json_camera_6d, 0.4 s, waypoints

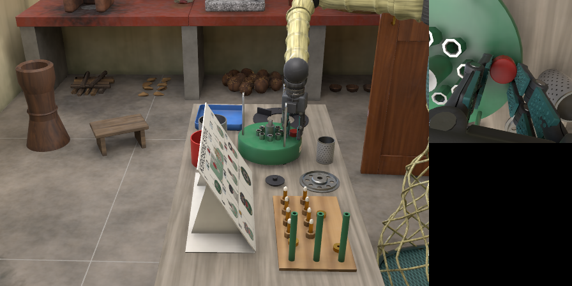R 281 -41 1897, 3 88 47, 94 14 -32, 33. Camera 943, -2 -88 -47
{"arm": {"position": [0.281, -0.041, 1.897], "rotation": [0.351, -0.452, 0.820, 0.936, 0.141, -0.323], "gripper": 0.033}}

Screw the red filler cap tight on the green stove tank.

{"arm": {"position": [0.281, -0.040, 1.897], "rotation": [0.350, -0.452, 0.820, 0.936, 0.142, -0.321], "gripper": 0.048}}
